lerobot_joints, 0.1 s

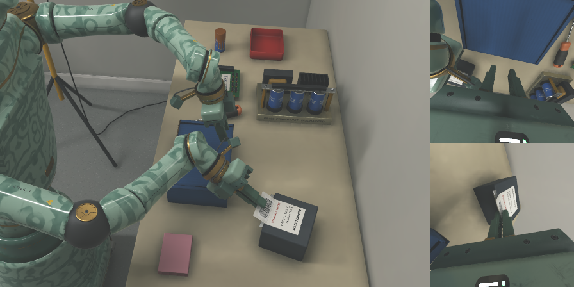R joints 90 16 -89 74 50 -90 23, 729 -122 93, 80 -25 -55, 52 -16 84, 5. L joints 107 9 -86 66 115 -108 -90, 630 36 164, 26 0 -97, 1 100 0, 28. Torso joints 266. Base. Camera 645 -707 951, -3 66 -75, 100 8 3
{"right_j1.pos": 89.9, "right_j2.pos": 15.9, "right_j3.pos": -89.5, "right_j4.pos": 74.4, "right_j5.pos": 50.3, "right_j6.pos": -90.4, "right_j7.pos": 23.4, "right_grip.pos": 4, "left_j1.pos": 106.6, "left_j2.pos": 9.0, "left_j3.pos": -86.0, "left_j4.pos": 66.0, "left_j5.pos": 115.1, "left_j6.pos": -107.7, "left_j7.pos": -89.6, "left_grip.pos": 25, "t1.pos": 266.3, "forward.pos": 0.0, "left.pos": 0.0, "turn_left.pos": 0.0}

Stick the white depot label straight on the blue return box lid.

{"right_j1.pos": 89.9, "right_j2.pos": 16.1, "right_j3.pos": -89.4, "right_j4.pos": 74.7, "right_j5.pos": 50.4, "right_j6.pos": -90.7, "right_j7.pos": 23.5, "right_grip.pos": 0, "left_j1.pos": 106.6, "left_j2.pos": 9.0, "left_j3.pos": -86.0, "left_j4.pos": 66.1, "left_j5.pos": 115.1, "left_j6.pos": -107.7, "left_j7.pos": -89.5, "left_grip.pos": 25, "t1.pos": 266.3, "forward.pos": 0.0, "left.pos": 0.0, "turn_left.pos": 0.0}
